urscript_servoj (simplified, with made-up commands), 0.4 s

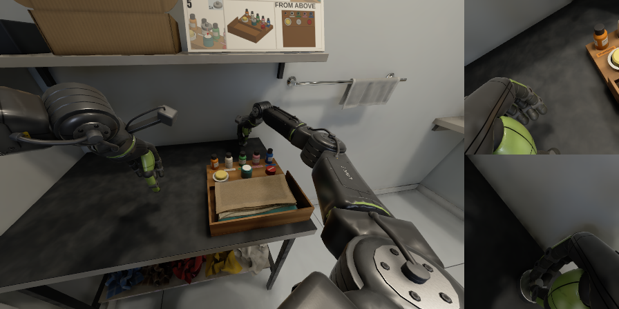R joints 84 51 -75 48 80 -58 0, 654 -486 30, 1 -1 -100, 100 -6 1, 4, tips 16 39 124, 24 57 125, 6 58 125, -9 40 58, -21 40 53. L joints 130 15 -108 101 -79 62 -108, 439 -46 160, -16 -6 -99, -96 25 14, 46, tips 15 -16 124, 21 -77 125, 4 -78 125, -13 -78 122, -28 -80 109. Torso joints 238. Base. Head -33 35. Camera 96 -50 444, 68 -45 -58, -55 -84 0
right: servoj([1.4734, 0.8871, -1.3077, 0.8423, 1.3879, -1.0125, 0.0011])
right: rq_move(245)
right: set_thumb([0.016, 0.039, 0.124])
right: set_index([0.024, 0.057, 0.125])
right: set_middle([0.006, 0.058, 0.125])
right: set_ring([-0.009, 0.040, 0.058])
right: set_little([-0.021, 0.040, 0.053])
left: servoj([2.2679, 0.2688, -1.8897, 1.7628, -1.3781, 1.0781, -1.8835])
left: rq_move(132)
left: set_thumb([0.015, -0.016, 0.124])
left: set_index([0.021, -0.077, 0.125])
left: set_middle([0.004, -0.078, 0.125])
left: set_ring([-0.013, -0.078, 0.122])
left: set_little([-0.028, -0.080, 0.109])
set_torso([0.238])
set_base([0.000, 0.000, 0.0000])
set_head([-0.5801, 0.6184])

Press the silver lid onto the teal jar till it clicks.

right: servoj([1.5236, 0.9705, -1.3173, 1.0216, 1.3457, -1.0552, 0.0924])
right: rq_move(255)
right: set_thumb([0.017, 0.057, 0.117])
right: set_index([0.022, 0.048, 0.122])
right: set_middle([0.006, 0.049, 0.121])
right: set_ring([-0.010, 0.041, 0.057])
right: set_little([-0.021, 0.041, 0.052])
left: set_index([0.021, -0.078, 0.125])
left: set_ring([-0.013, -0.077, 0.122])
left: set_little([-0.028, -0.079, 0.109])
set_base([0.000, 0.000, 0.0001])
set_head([-0.5784, 0.6184])
